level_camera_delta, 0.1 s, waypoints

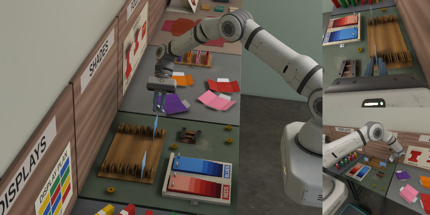R 37 959 1608, -11 74 -66, -98 2 19, 14. Base. Camera 1067, 3 51 86, 100 -5 0

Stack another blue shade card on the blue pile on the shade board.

R500528502503497502500 B500500500
